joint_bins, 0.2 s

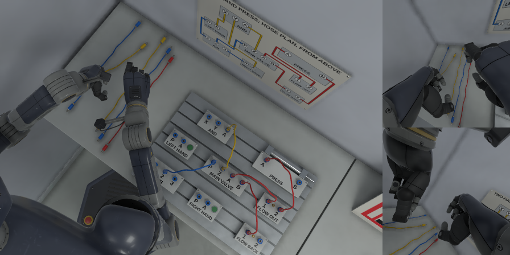R joints -69 -9 47 118 -3 -41 16, 485 -59 252, 52 24 -82, 81 18 56, 14, tips 17 27 106, 17 67 108, 6 43 74, -10 40 66, -21 39 60. L joints 11 35 -52 107 14 -108 72, 435 17 233, -16 -29 -94, -91 -32 26, 13, tips 17 -27 106, 17 -67 108, 6 -43 74, -10 -40 66, -22 -39 60. Torso joints 719. Base. Camera 172 -317 1237, 20 4 -98, 22 -98 0

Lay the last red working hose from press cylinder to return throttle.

128 152 155 125 166 112 55 37 128 128 128 128 128 128 128 128 128 128 128 128 128 128 128 142 170 89 128 176 111 182 36 128 128 128 128 128 128 128 128 128 128 128 128 128 128 128 128 128 128 128
